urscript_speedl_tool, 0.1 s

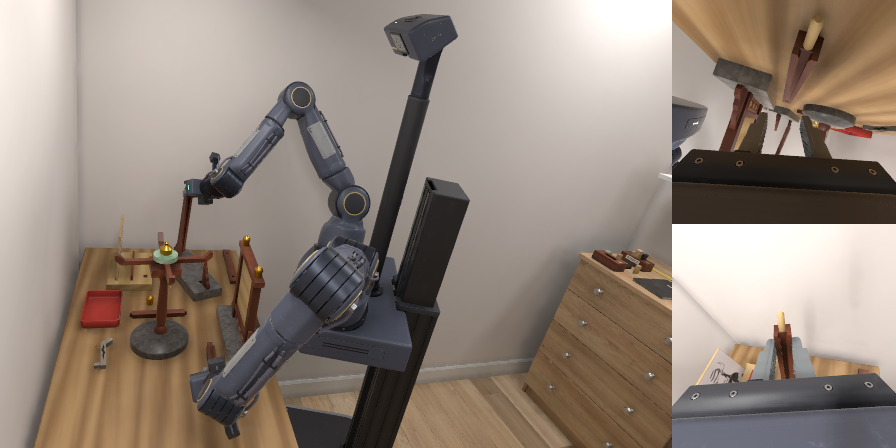R -344 558 1349, -59 50 63, 77 14 62, 19. L -115 745 819, -19 48 86, -91 23 -33, 41. Base. Camera 817, 8 39 92, 98 -20 0

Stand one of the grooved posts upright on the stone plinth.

speedl(in_tool([-0.027, -0.021, -0.027, -0.09, 0.48, -0.36]), a=5) # right
rq_move(255) # right
speedl(in_tool([0.000, 0.000, 0.000, 0.00, 0.00, 0.00]), a=5) # left
rq_move(161) # left
set_base([0.000, 0.000, 0.00])
